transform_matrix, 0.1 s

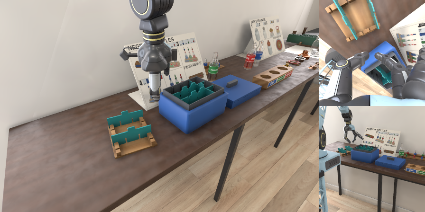R 706 170 165, 10 -8 -99, 77 -62 13, 14, tips 0 -19 176, 30 125 157, 0 18 178, -30 118 163. Camera 281 448 452, 69 -46 -56, -57 -82 -3
matrix: 0.629 0.771 0.099 0.706 0.777 -0.624 -0.077 0.170 0.002 0.126 -0.992 0.165; gripper: 0.014; thumb: 0.000 -0.019 0.176; index: 0.030 0.125 0.157; middle: 0.000 0.018 0.178; ring: -0.030 0.118 0.163

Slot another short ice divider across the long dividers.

matrix: 0.438 0.892 0.114 0.742 0.899 -0.435 -0.053 0.220 0.002 0.126 -0.992 0.147; thumb: 0.000 -0.020 0.176; index: 0.030 0.124 0.157; ring: -0.030 0.124 0.157
